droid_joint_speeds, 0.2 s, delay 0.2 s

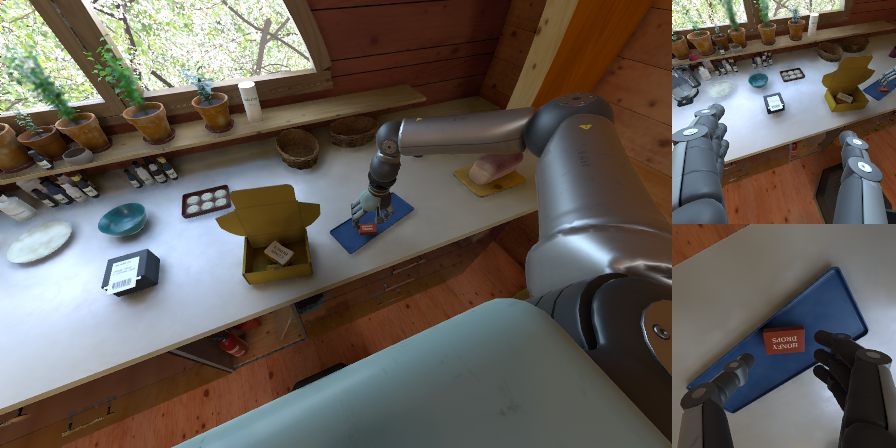R joints 97 52 -114 100 -67 -2 65, 538 -312 66, 9 1 -100, 30 95 3, 69, tips 0 -44 145, 23 42 146, 0 42 147, -23 42 147. L joints 112 146 -52 137 -76 44 170, 241 471 428, 82 -24 -52, -33 -94 -9, 126, tips 0 76 145, 23 -74 147, 0 -74 147, -23 -74 147. Torso joints 716. Base. Head -21 51. Camera 122 -27 659, 58 -23 -78, -36 -93 0

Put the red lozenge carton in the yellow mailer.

[-0.15, -0.06, -0.03, -0.10, 0.13, -0.09, -0.09, 0.45, 0.000, 0.000, 0.000, 0.000, 0.000, 0.000, 0.000, 0.000, 0.000, 0.000, 0.000, 0.000, 0.00, 0.00, 0.00, 0.00, 0.00, 0.00, -0.01, 0.00, 0.000, 0.000, 0.000, 0.000, 0.000, 0.000, 0.000, 0.000, 0.000, 0.000, 0.000, 0.000, 0.000, 0.000, 0.000, 0.00, 0.00, 0.00]
